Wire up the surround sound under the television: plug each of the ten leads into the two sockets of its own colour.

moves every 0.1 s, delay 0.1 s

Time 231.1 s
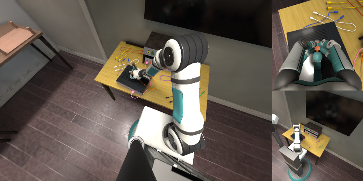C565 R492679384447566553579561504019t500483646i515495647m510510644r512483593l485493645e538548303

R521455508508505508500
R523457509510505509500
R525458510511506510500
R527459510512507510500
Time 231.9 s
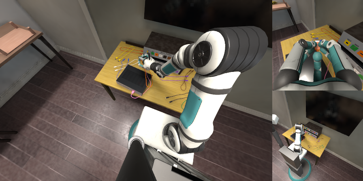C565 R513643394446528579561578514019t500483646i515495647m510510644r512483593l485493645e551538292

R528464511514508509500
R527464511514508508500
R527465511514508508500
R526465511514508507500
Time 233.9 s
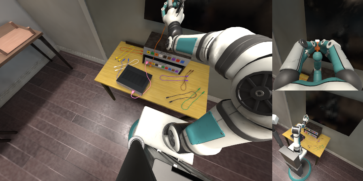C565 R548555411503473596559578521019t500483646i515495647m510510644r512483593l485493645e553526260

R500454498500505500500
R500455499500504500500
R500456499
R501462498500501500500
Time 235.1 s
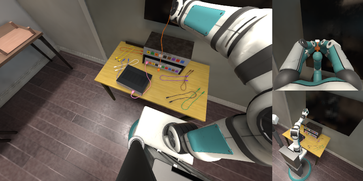C565 R547528411509472596561578517019t500483646i515495647m510510644r512483593l485493645e553525252

hold
hold
hold
hold
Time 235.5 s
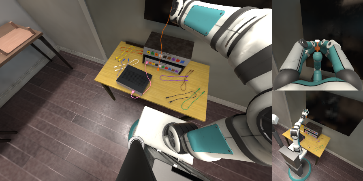C565 R547528411509472596561578517019t500483646i515495647m510510644r512483593l485493645e553525252

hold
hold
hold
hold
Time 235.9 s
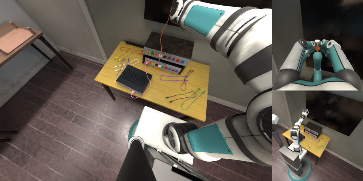C565 R547528411509472596561578517019t500483646i515495647m510510644r512483593l485493645e553525252

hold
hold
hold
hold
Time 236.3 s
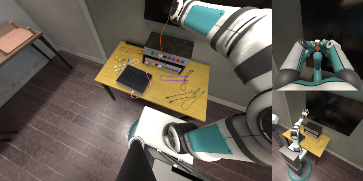C565 R547528411509472596561578517019t500483646i515495647m510510644r512483593l485493645e553525252

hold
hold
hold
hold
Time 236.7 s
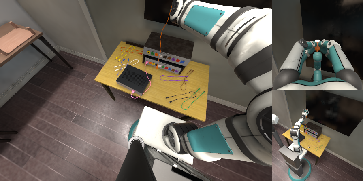C565 R547528411509472596561578517019t500483646i515495647m510510644r512483593l485493645e553525252

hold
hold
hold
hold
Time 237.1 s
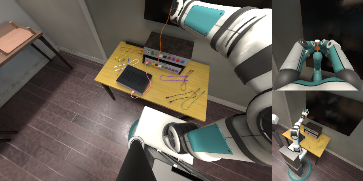C565 R547528411509472596561578517019t500483646i515495647m510510644r512483593l485493645e553525252

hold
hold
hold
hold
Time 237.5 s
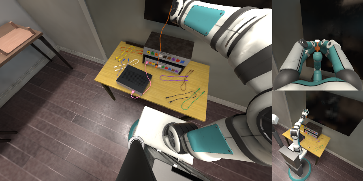C565 R547528411509472596561578517019t500483646i515495647m510510644r512483593l485493645e553525252

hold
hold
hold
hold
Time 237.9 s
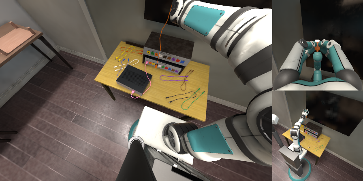C565 R547528411509472596561578517019t500483646i515495647m510510644r512483593l485493645e553525252

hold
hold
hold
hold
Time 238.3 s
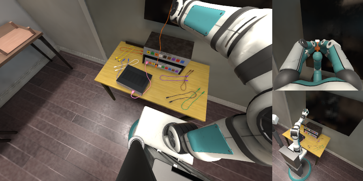C565 R547528411509472596561578517019t500483646i515495647m510510644r512483593l485493645e553525252

R493486497499499500500
R483473496499497501500
R468475494498495501500
R456486493497494501500
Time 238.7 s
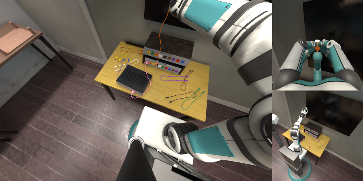C565 R539520410505474596559579518019t500483646i515495647m510510644r512483593l485493645e553525250

R450493491498493502500
R449496490498493502500
R449498490498494502500
R449500490498494502500
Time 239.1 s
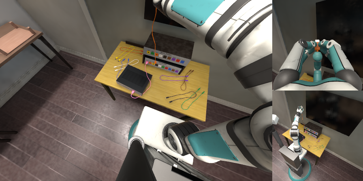C565 R517519407497478597555581520019t500483646i515495647m510510644r512483593l485493645e552525250

R450502489498493502500
R451506488497493501500
R456513490497495501500
R462519492496497501500
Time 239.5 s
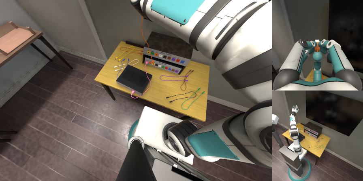C565 R495522403489482598552583521019t500483646i515495647m510510644r512483593l485493645e550525252

R473521495496498501500
R483520497496499501500
R492517498497500501500
R495513498497500500500
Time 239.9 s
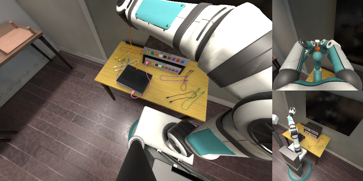C565 R486531401488487598550585517019t500483646i515495647m510510644r512483593l485493645e548525255

R498510498
R499508498499500500500
R499507498499500500500
R500505499499500500500
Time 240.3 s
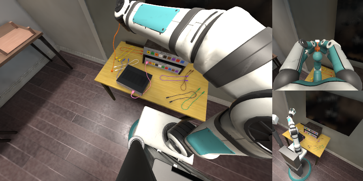C565 R484536401488490599550585515019t500483646i515495647m510510644r512483593l485493645e548525255

R500505499499500500500
R500505498499501500500
R500505498499501500500
R501505498499500500500
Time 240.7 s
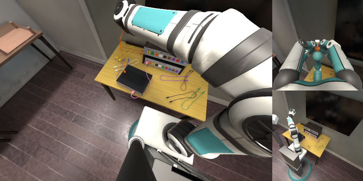C565 R484538401489491599551585513019t500483646i515495647m510510644r512483593l485493645e547525256

R501505498499500500500
R501505498
R500505498499500500500
R501505498498500500500
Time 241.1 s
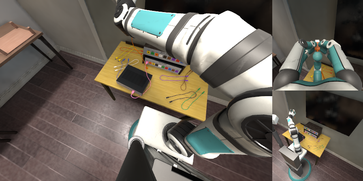C565 R484541401489493599551585512019t500483646i515495647m510510644r512483593l485493645e547525256

R502505498
R502504498499501501500
R501505498
R501505498499501500500
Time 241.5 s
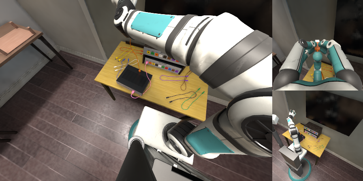C565 R484544400490495599550586510019t500483646i515495647m510510644r512483593l485493645e547525256

R502505498
R502505498499500500500
R503506498498500500500
R503508497498501500500
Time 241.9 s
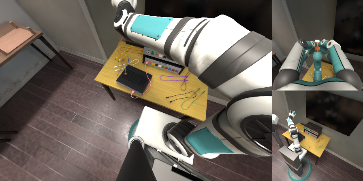C565 R484547400490497599551586508019t500483646i515495647m510510644r512483593l485493645e547525256

R504511496498501500500
R505516496497501500500
R508521494496502500500
R509524492496503499500
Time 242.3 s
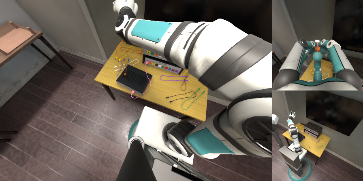C565 R486554398492501600551586503019t500483646i515495647m510510644r512483593l485493645e547525255

R506516494
R502505497499500500500
R501500499
hold
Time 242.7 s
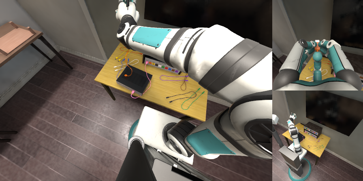C565 R488558397493503600552586500019t500483646i515495647m510510644r512483593l485493645e548525255

hold
hold
hold
hold
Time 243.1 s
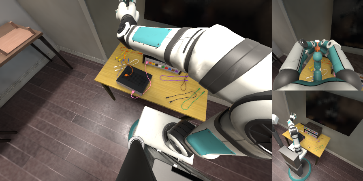C565 R488558397494504600552586500019t500483646i515495647m510510644r512483593l485493645e548525255

hold
R502502497499501500500
R509517491497502500500
R516532483494503500500
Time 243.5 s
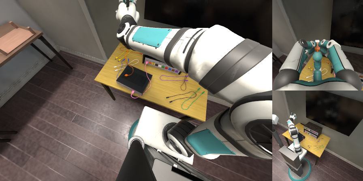C565 R489562396495506600552586498019t500483646i515495647m510510644r512483593l485493645e548525254

R520538477493504500500
R520538473493504500500
R519537471493504500500
R518536471492504501500
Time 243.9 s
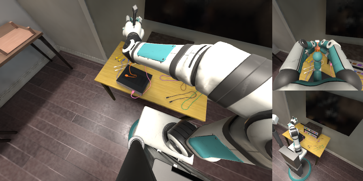C565 R497579385500516599551585486019t500483646i515495647m510510644r512483593l485493645e552524249

R518537472492503501500
R518538474492503500500
R518539476492504500500
R517541478492504500500
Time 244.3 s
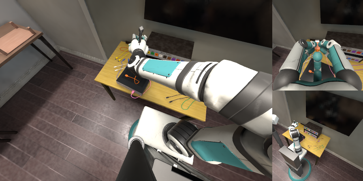C565 R505596373505527596549583474019t500483646i515495647m510510644r512483593l485493645e554524245

R517542479492504500500
R517542481491504499500
R517542484490504499500
R518543487490504500500
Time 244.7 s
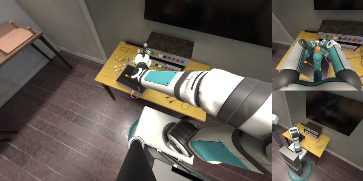C565 R512616365511540591548578460019t500483646i515495647m510510644r512483593l485493645e553524247

R517544496491505499500
R516545506490505499500
R514543517491505500500
R513539525492505500500
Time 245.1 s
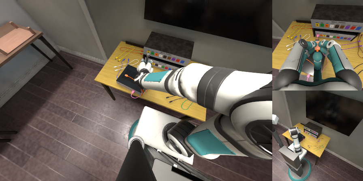C565 R519635367518552584546571447019t500483646i515495647m510510644r512483593l485493645e545526259

R512536530493505500500
R512535532494504500500
R511534533494504500500
R511533534495503500500
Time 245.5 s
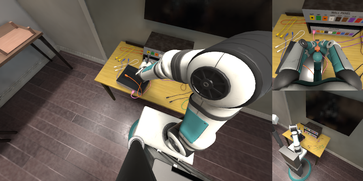C565 R524652381523560577542565437019t500483646i515495647m510510644r512483593l485493645e537532279

R510534533496503501500
R510534533496503501500
R510533533497502501500
R511533533498502501500
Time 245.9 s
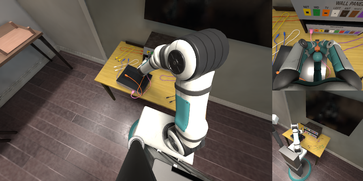C565 R528667396526565572538561431019t500483646i515495647m510510644r512483593l485493645e534543296

R511533533498502502500
R511533532498501502500
R509535530498501502500
R508537528498502501500
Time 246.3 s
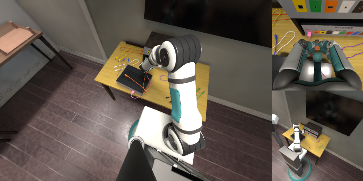C565 R533683410526568568535559427019t500483646i515495647m510510644r512483593l485493645e534557311

R505539525
R505539522499501500500
R505533519
R505524515
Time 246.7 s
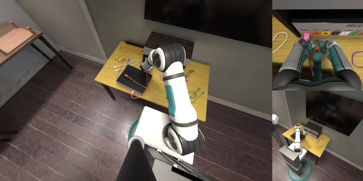C565 R535701421528570566533558425019t500483646i515495647m510510644r512483593l485493645e533574322

R504512508
R501503502
hold
hold
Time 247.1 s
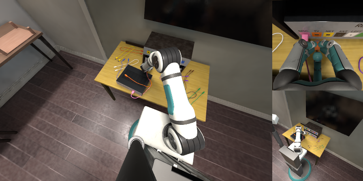C565 R536704423528570566533558425019t500483646i515495647m510510644r512483593l485493645e534577324

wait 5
R500498499
hold
hold
hold
R503497504502499503500
R505496508502498506500
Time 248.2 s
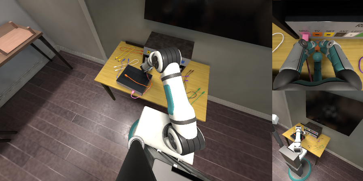C565 R536704424527569567533558426019t500483646i515495647m510510644r512483593l485493645e534577324

R505497506
R502498501501500502500
hold
hold
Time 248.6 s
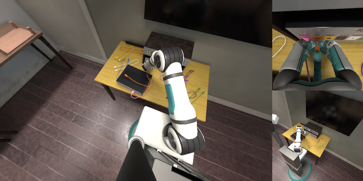C565 R537703426522570568531561427019t500483646i515495647m510510644r512483593l485493645e536577324

hold
R501500500499499500500
R502501501
R502501502
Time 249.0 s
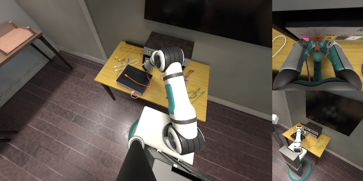C565 R537704427522570568531561427019t500483646i515495647m510510644r512483593l485493645e537577325

R502500503499500500500
R502499503
R503499503
hold
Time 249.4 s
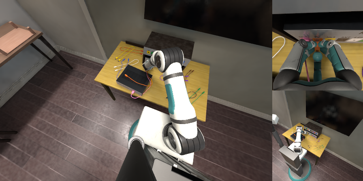C565 R538704428522571567531560426019t500483646i515495647m510510644r512483593l485493645e537579325

hold
hold
hold
hold
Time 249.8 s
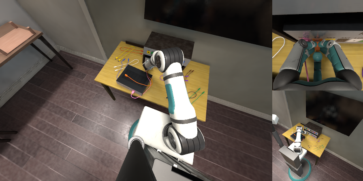C565 R538704428522571567531560426019t500483646i515495647m510510644r512483593l485494645e537579325

hold
hold
hold
hold
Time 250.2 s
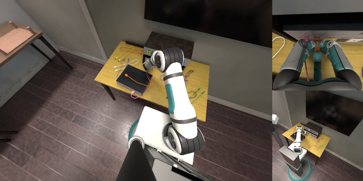C565 R538704428522571567531560426019t500483646i515495647m510510644r512483593l485494645e537579325

hold
hold
hold
R501498501501500501500
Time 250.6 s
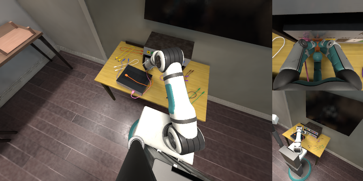C565 R538704428522571567531560426019t500483646i515495647m510510644r512483593l485494645e537579325

R502498501503500505500
R503498502504500509500
R504498502504500510500
R504499502504500510500
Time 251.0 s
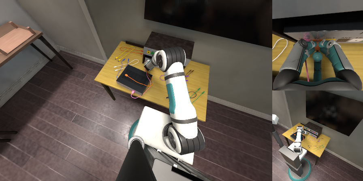C565 R538704429515570570525566429019t500483646i515495647m510511644r512483593l484494645e540578326

R502499502503500506500
R502499502502500502500
hold
hold
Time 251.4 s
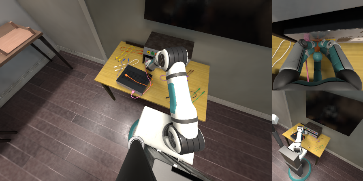C565 R538704429511569572521569431018t500483646i515495647m510510644r512483593l484495646e541578326

hold
R501498502499500497500
R501499503498500495500
R501499504499500496500
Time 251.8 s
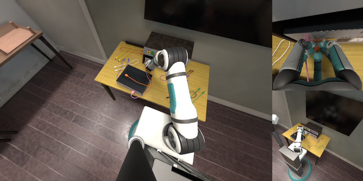C565 R538704429513570570524566429018t500483646i515495647m509510644r512483593l483495646e540578326

R503498506
hold
hold
R500498499
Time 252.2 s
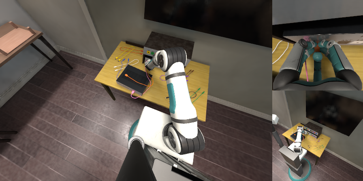C565 R539704430514570570525566429018t500483646i515495647m510510644r512483593l483495646e540579326

R500498498
hold
hold
hold
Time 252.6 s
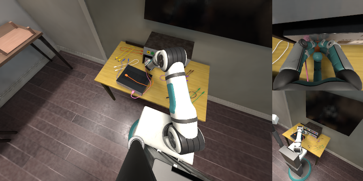C565 R539704430514570570525566429018t500483646i515495647m510509644r512483593l484494646e540578326

hold
hold
hold
hold
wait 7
